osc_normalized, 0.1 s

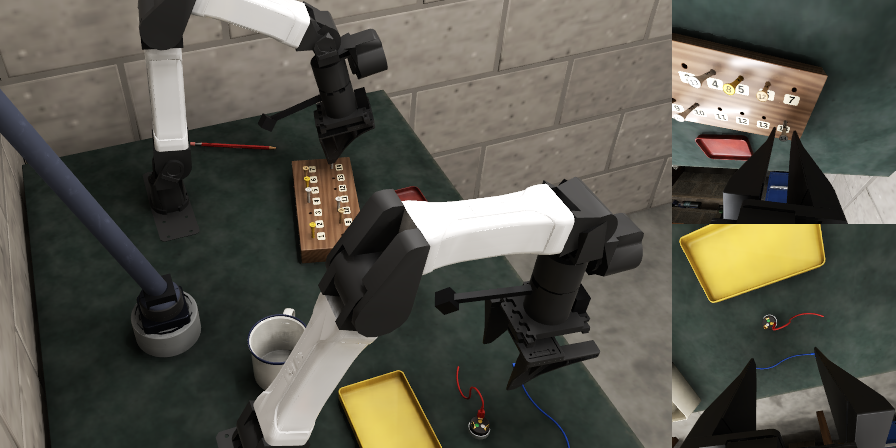R 398 -296 917, -6 -1 -100, 9 100 -2, 75. L 356 255 864, 22 -8 -97, 24 97 -3, 22. Camera -10 -807 1742, 24 69 -68, 94 -34 0

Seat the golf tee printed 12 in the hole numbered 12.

[0.000, 0.000, 0.000, 0.000, 0.000, 0.000, -1.00, 0.001, 0.001, 0.041, 0.000, 0.000, 0.000, 0.42]
